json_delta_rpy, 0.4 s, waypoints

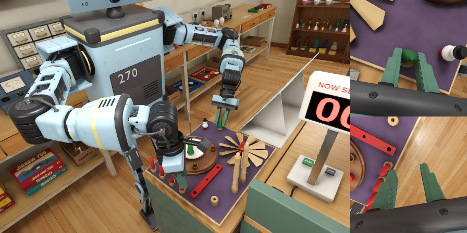R 547 -208 173, 10 10 -99, 68 -73 -1, 35. L 388 188 53, 11 -49 -87, -97 -23 0, 22. Base. Camera 846 -459 665, -63 52 -58, 69 71 -10

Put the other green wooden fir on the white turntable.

{"right": {"position": {"x": 0.0, "y": -0.1, "z": -0.1}}, "left": {"position": {"x": 9.6, "y": -50.5, "z": 39.8}, "rotation": {"roll": 0.1, "pitch": 0.1, "yaw": 0.0}, "grip": 0.00}, "base": {"forward": 0.0, "left": 0.1, "turn_left": 0.0}}
